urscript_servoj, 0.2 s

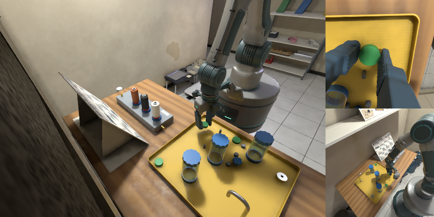R joints -6 23 134 4 29 -73, 388 44 52, -9 3 -100, -96 26 9, 33. Torso joints 142. Base. Camera 857 328 569, -47 -61 -64, -77 63 -4
servoj([-0.0973, 0.3962, 2.3333, 0.0741, 0.4980, -1.2797])
rq_move(161)
set_torso([0.142])
set_base([0.000, 0.000, 0.0000])

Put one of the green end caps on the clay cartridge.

servoj([-0.0025, 0.3303, 2.2809, 0.0435, 0.6207, -1.3449])
rq_move(165)
set_base([0.000, 0.000, 0.0001])
